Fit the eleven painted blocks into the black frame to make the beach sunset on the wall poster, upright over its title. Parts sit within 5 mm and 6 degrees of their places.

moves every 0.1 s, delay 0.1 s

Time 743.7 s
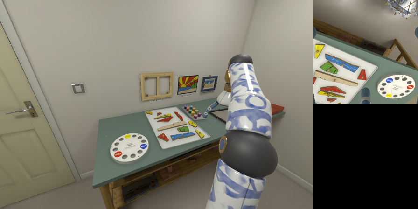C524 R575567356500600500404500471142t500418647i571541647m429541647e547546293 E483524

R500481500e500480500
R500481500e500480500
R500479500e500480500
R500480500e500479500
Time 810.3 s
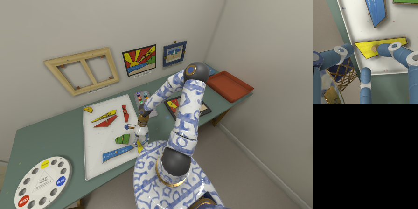C551 R470679314480589458539546580040t500472647i524514646m476514647e538563340 E471551

R499510499e495507506
Re497502502
R500501501
hold
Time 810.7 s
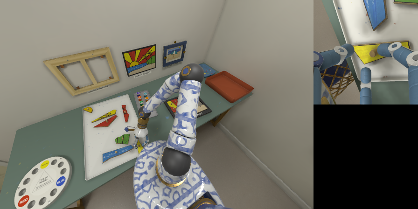C551 R469683314481589458539546580040t500472647i524514646m476514647e535566343 E471551

hold
R500503500t500503500i498499500m503498500
R500507500t500505500i496498500m505497500
R500510500499499500500t500505500
R499512500t500505500i496498500m505497500
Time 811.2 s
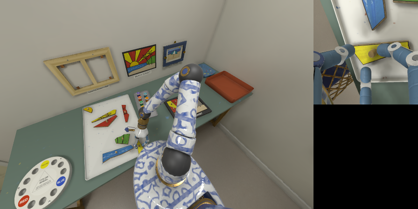C551 R469685314481589458539546580036t500475647i523513646m478513647e534567344 E471551

R500512500t500505500i496498500m505497500
R500508500t500505500i496498500m505497500
R500504500t500505500i496498500m505497500
R500502500t500505500i496498500m505497500
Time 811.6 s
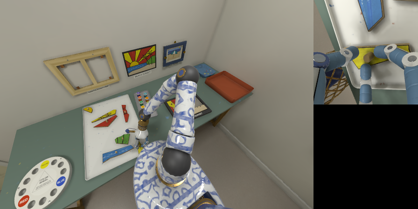C551 R469689314481588457538547580024t500481647i518510646m483509647e532571347 E471551

R500502500t500505500i496498501m505498500
Rt500505500i496499501m505498500
Rt500505500i496499501m505498500
Rt500501500i498500500m501501500
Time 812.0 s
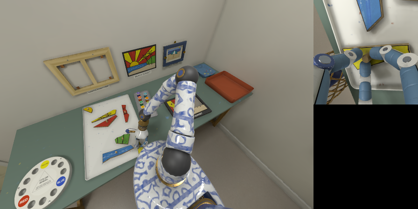C551 R469690314481588457538547580012t500486647i514506646m489506647e531571347 E471551

Rt500503498i496499498m505498497
Rt500507496i492497495m509496494
Rt500509495i489495494m512494493
hold
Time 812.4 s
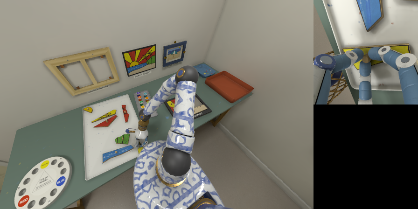C551 R469690314481588457538547580009t500488646i513506646m490505646e531571347 E471551

R500498500
R500495500
R500489500
R500483500
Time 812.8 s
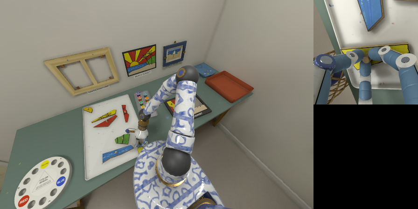C551 R469688314481588457538547580008t500489646i513506646m490505646e532570347 E471551

R500478500
R500477500
R501482500500500500500
R500489500
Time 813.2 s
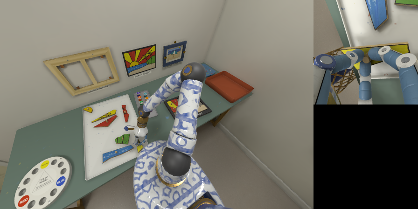C551 R469679314481589458538546580008t500489646i513506646m490505646e535564342 E471551

R500495500
R500498500
hold
hold
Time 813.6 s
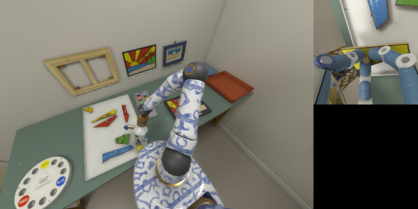C551 R469677314481589458538547580008t500489646i513506646m490505646e537562340 E471551

R501499502500499500500
R503497504500497500500
R508494510500492500500e512505500
R513492516501488500500
R516493521501484500500
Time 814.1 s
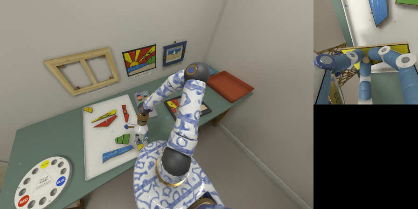C551 R471676316483589457533547582008t500489646i513506646m490505646e539563340 E471551

R518496524501482500500
R519498525500481500500
R520499525500481500500e507511505
R520500525501481500500e506510505
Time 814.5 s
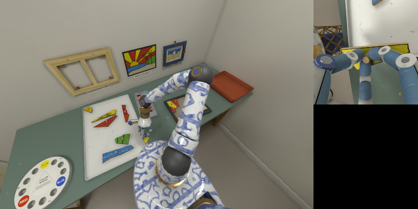C551 R479674326494589454511546588008t500489646i513506646m490505646e544566340 E471551

R520500525501481500500e503508504
R519500525501481500500e501506504
R519500525502481500500e501505503
R520500525502481500500e500506503
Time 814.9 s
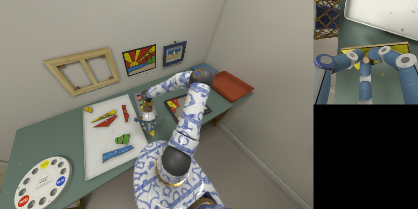C551 R488673337506589455485545588008t500489646i513506646m490505646e546570342 E471551

R520500524501481500500e500506503
R519500524501481500500e500505503
R519500524501481500500e500504503
R520500525501481500500e500504502
